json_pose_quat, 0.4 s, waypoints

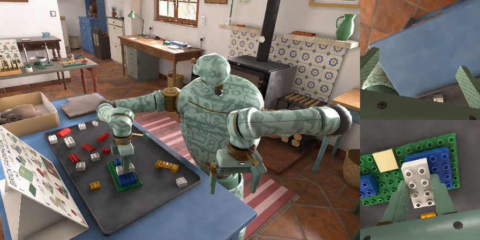R 534 -229 64, 1 0 -100, 58 81 0, 30. L 568 196 182, 1 0 -100, 53 -85 1, 110. Base. Camera 1105 281 664, -80 -39 -46, -46 89 4
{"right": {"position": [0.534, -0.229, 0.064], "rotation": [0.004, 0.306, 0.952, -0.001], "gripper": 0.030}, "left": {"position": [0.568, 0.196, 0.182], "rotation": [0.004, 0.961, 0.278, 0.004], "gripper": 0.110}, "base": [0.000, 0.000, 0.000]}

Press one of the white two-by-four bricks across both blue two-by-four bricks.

{"right": {"position": [0.534, -0.229, 0.056], "rotation": [0.001, 0.306, 0.952, -0.004], "gripper": 0.021}, "left": {"position": [0.567, 0.196, 0.182]}}
